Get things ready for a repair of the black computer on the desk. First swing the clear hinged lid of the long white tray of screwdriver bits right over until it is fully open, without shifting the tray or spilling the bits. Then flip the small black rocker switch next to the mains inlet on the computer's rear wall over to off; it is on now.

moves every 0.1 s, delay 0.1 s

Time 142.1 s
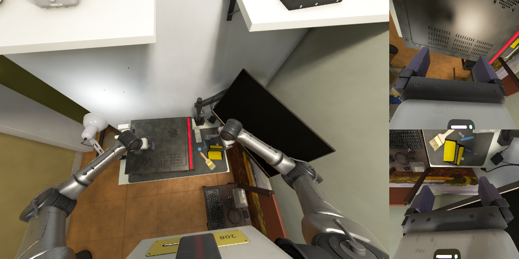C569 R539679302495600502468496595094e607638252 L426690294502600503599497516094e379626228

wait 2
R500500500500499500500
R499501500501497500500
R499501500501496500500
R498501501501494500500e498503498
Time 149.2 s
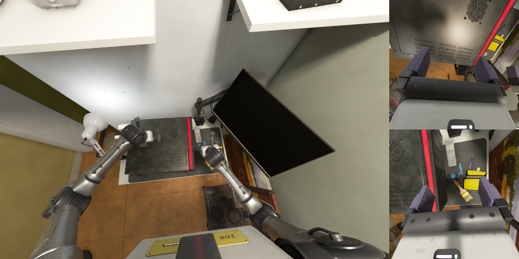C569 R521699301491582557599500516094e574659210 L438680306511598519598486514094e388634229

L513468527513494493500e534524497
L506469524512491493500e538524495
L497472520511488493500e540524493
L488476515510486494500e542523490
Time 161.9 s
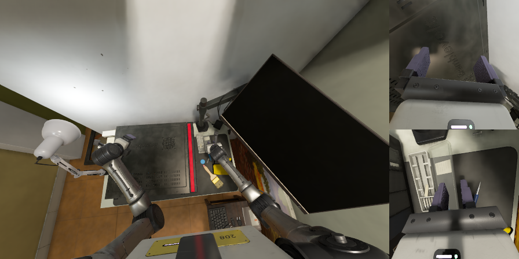C569 R530726310491582556599500516028e575658220 L410673295498589545551462577094e453658210

R500507500
R501503500
R500496499
R499488499
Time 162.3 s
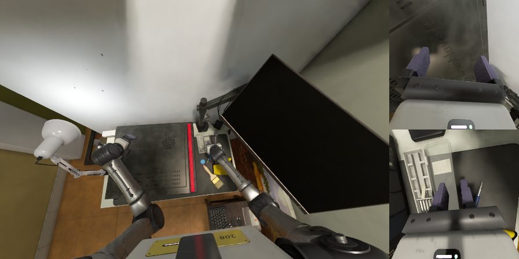C569 R530728311491582557599500516028e574658220 L410673295498589545551462577094e453658210

R498484499
R497483500e502500496
R497486500e500500496
R498491500e500500498
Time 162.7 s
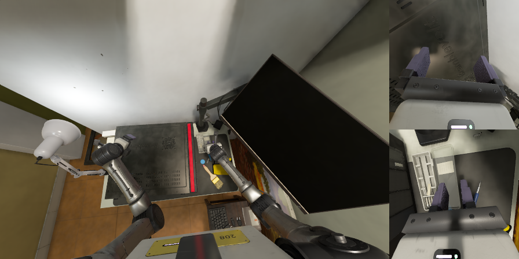C569 R529722310491582556599500516028e576658219 L410673295498589545551462577094e453658210

Re500500499
R500499500
hold
hold
R499497499500500500540 L498501501502499498460e496500498
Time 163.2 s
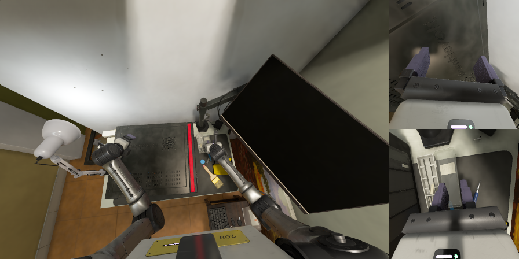C569 R529719310491582557599500516028e576658218 L410673295498589545551462577094e453658210

R497492497500500500540 L495502503504498496460e491501496
R494485494500500500540 L490503505507497494460e487501494
R493479492500500500540 L486502506510495492500
R492476492500500500540 L483502507512494490460
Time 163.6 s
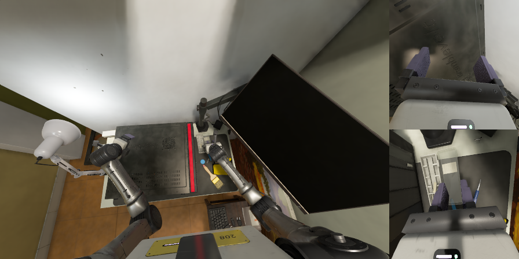C569 R527715308491582556599500516036e576658216 L407674297503586552545453576086e449659208

R492475492500500500540 L482502508513493490460
R492475491500500500540 L480501508514493491468
R492476491500500500536e498501491 L479501508514492492500
R493479493e497501493 L478501509514491493500
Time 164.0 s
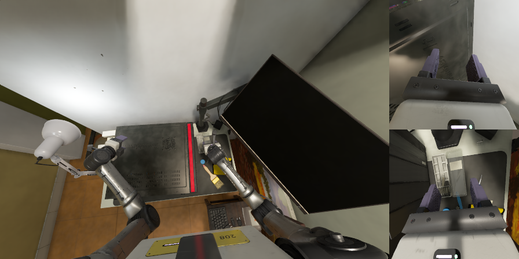C569 R524705305491582556599500516067e577658213 L400675300508575566531435570055e448659209

R494483495e498500495 L476500510514490494500
R497489496e499500497 L474499511513489496500
R498494497e499500498 L471499511513488499500e489500501
R499497499e500500499 L467501512512487501500
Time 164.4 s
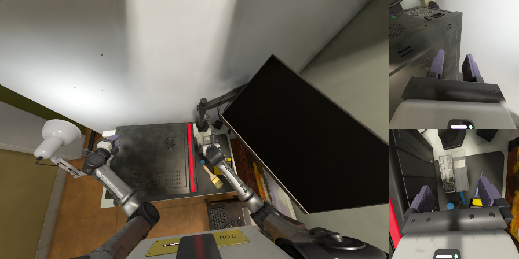C569 R522697302491582556599500516094e576658211 L388675305502557582514419556041e446659212

L463503511510486503500
L464506512507485504500
L464510512505485505500e486498508
L464515511502485504500e485497511
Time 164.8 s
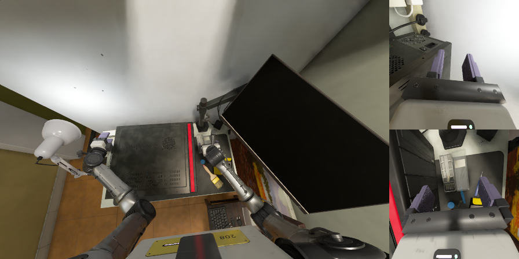C569 R522697302491582556599500516094e576658211 L373677310482545587506412547041e441658216

L466518509499485503500e490496520
L470522510497486500500e494494527
L474525510495488497500e492492529
L479528509492491494500e489490530
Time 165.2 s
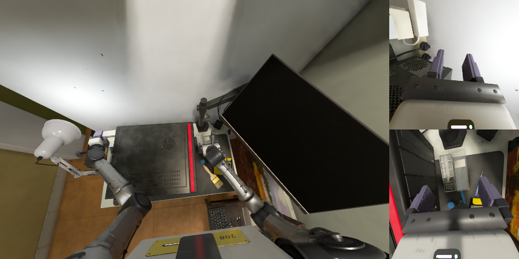C569 R522697302491582556599500516094e576658211 L360684314465545582500412548041e438656223

L486530508491494490500e487489527
L495529506492498486500e486490522
L502524504492501485500
L507519502493504484500
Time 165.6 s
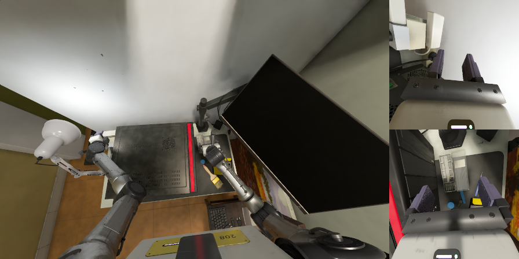C569 R522697302491582557599500516094e576658211 L354696318466559573483419557041e432652234

L510514501494506484500
L512510499494507484500
L513506498494507485500
L513505497495508485500
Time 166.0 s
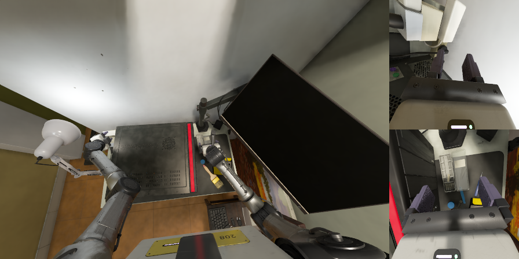C569 R522697302491582556599500516094e576658211 L358703318489573568469433567041e425649237

L512503495495509485500
L512501493495509485500
L512499493495509485500
R500500500 L512498492496509486500e487493505
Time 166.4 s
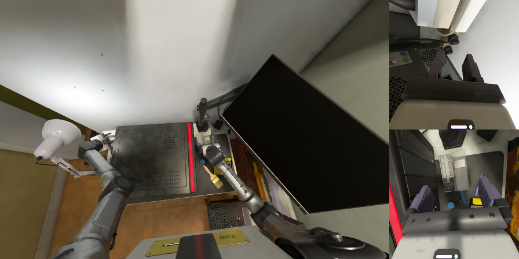C569 R522697302491582556599500516094e576658211 L363704316511577563465444575041e420647238

L510497491496509487500e487493505
L509497491497508488500
L507496492497507490500
L505497494498505493500
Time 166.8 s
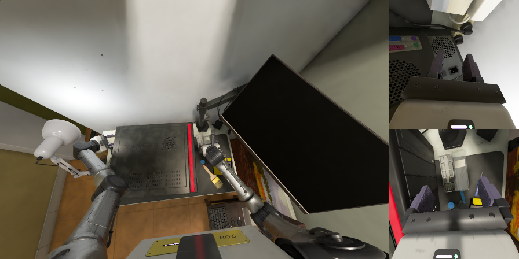C569 R522697302491582556599500516094e576658211 L368704312534576556465455582041e414645239

L503498497499503496500
hold
hold
L500500500
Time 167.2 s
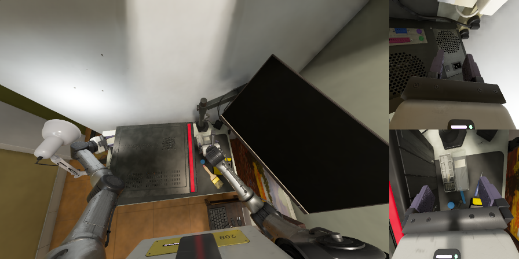C569 R522697302491582556599500516094e576658211 L369702311542574552466459585041e412644240

hold
hold
L500500500500500500460
hold
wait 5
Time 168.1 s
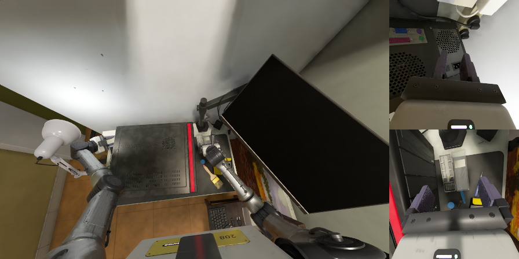C569 R522697302491582556599500516094e576658211 L369702311542574552466459585025e412644240

hold
hold
hold
L501500500499500499500
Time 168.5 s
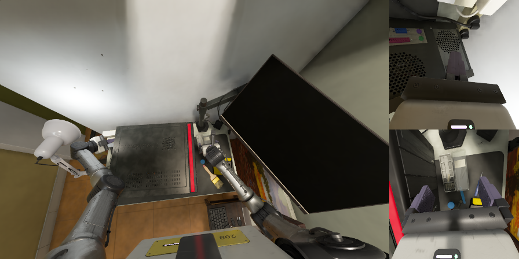C569 R522697302491582556599500516094e576658211 L369702311542574552466459585000e412644240

L504501501499501496500
L507502502500502493500
L509501502500502492500
L509500501499502494500
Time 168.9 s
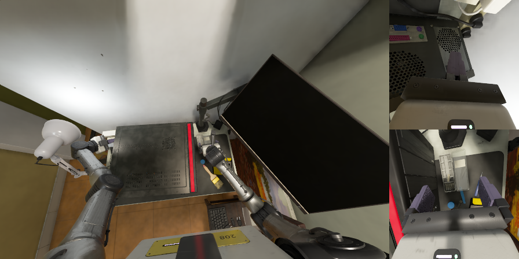C569 R522697302491582556599500516094e576658211 L371703311547572551465462586000e411643241

L508501500499501496500
L506501500500501497500
L506501500
L506501500
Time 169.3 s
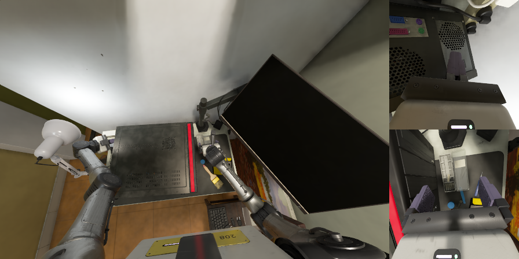C569 R522697302491582556599500516094e576658211 L374703311553569550464465587000e410642242

L508501500
L506501500
L507502501
L507502502
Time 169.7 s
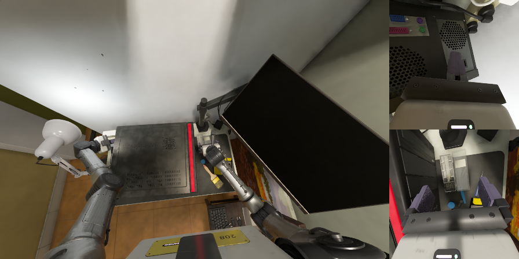C569 R521697302491582556599500516094e576658211 L375703311552569550464465587000e412643241

hold
hold
L499500501500500500500
L491499501500500502540
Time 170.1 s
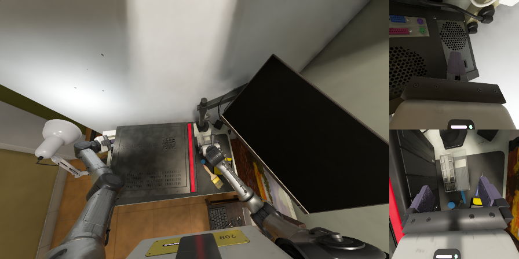C569 R521697302491582556599500516094e576658211 L375703311552569550464465587000e412643241

L486497500500499505500
L485496499501498506500
L491499498501498507500
L496500498501498506500
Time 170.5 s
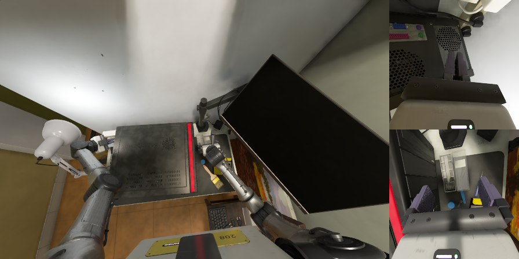C569 R521697302491582556599500516094e576658211 L370702311546572551465462586009e410642241

L498500499500499504500
hold
L500500500
hold
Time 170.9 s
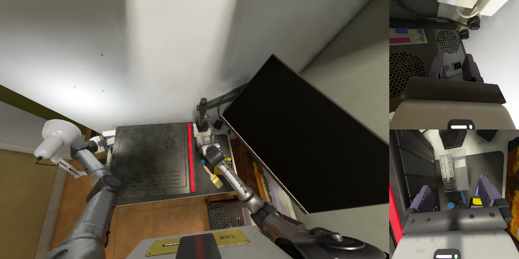C569 R521697302491582556599500516094e576658211 L369702311542575552466460585040e412644239

hold
hold
L498501502501498502500
L497502504502496505500
